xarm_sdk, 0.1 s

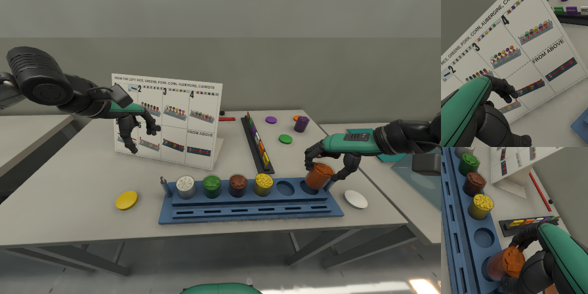R 389 -292 117, 0 -1 -100, 71 70 0, 45, tips 14 16 124, 24 76 125, 6 76 126, -10 43 55, -22 42 50. L 478 200 169, -1 0 -100, -97 26 1, 64, tips 15 -7 125, 24 -86 126, 6 -86 126, -10 -40 66, -22 -39 59. Base. Head -2 34. Camera 150 -4 435, 73 -3 -68, -4 -100 1
right.set_servo_cartesian([389.3, -292.2, 117.2, -179.9, 0.3, 134.7])
right.set_gripper_position(398)
right.move_thumb(14.3, 15.8, 124.3)
right.move_index(24.1, 75.9, 125.2)
right.move_middle(6.3, 75.7, 125.7)
right.move_ring(-10.3, 43.2, 55.4)
right.move_little(-22.0, 42.2, 50.5)
left.set_servo_cartesian([477.8, 200.4, 168.7, 179.6, -0.1, -105.1])
left.set_gripper_position(570)
left.move_thumb(14.9, -6.7, 124.6)
left.move_index(23.5, -86.2, 125.5)
left.move_middle(6.3, -85.9, 125.5)
left.move_ring(-9.7, -40.0, 65.9)
left.move_little(-21.7, -38.9, 59.2)
base.move(0.0, 0.0, 0.0)
head.move(-2.3, 34.5)

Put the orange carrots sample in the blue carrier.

right.set_servo_cartesian([389.7, -291.2, 108.8, -180.2, 0.7, 134.7])
right.set_gripper_position(270)
right.move_thumb(15.1, 33.8, 121.3)
right.move_index(22.8, 66.3, 124.2)
right.move_middle(6.1, 65.8, 122.9)
right.move_ring(-10.6, 43.5, 55.2)
right.move_little(-21.6, 42.1, 50.4)
left.set_servo_cartesian([478.0, 200.4, 168.4, 179.5, -0.1, -105.1])
left.move_thumb(14.9, -6.8, 124.6)
left.move_index(23.5, -86.4, 125.5)
left.move_middle(6.2, -86.0, 125.5)
left.move_ring(-9.7, -40.0, 66.1)
left.move_little(-21.5, -38.9, 59.2)
base.move(0.0, 0.1, 0.0)
head.move(-2.1, 34.4)
